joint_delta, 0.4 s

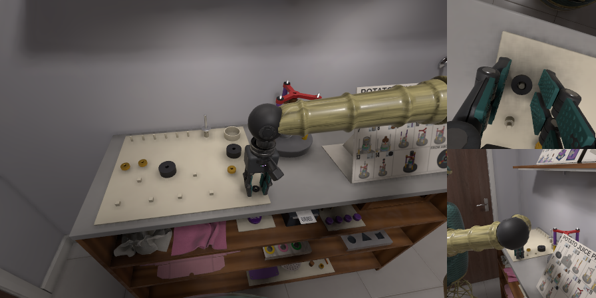R joints 114 48 69 133 -80 -77 77, 524 -124 29, 0 0 -100, -7 100 0, 36. Torso joints 509. Base. Head -3 41. Camera 134 -5 526, 75 -4 -66, -5 -100 0

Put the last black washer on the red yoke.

R501501500500501500499474 B500500500
